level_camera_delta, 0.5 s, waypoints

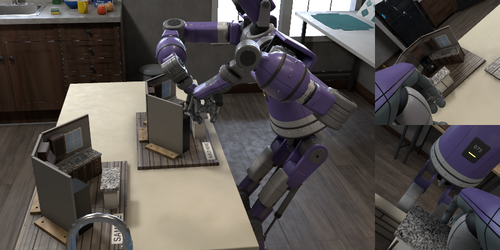R 50 727 1572, -2 100 1, 99 2 12, 33, tips 16 14 110, 15 79 109, 6 45 64, -10 42 58. L 57 543 1140, 0 100 0, 100 0 -5, 21, tips 14 -29 124, 24 -65 125, 7 -65 126, -10 -40 66. Base. Camera 831, 0 44 90, 100 -1 0

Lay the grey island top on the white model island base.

R500509500500500500485t500504500i500496499m500500500r500500500 L500500500500500500501t500500500i500500500m500500500r500500500 B500500500
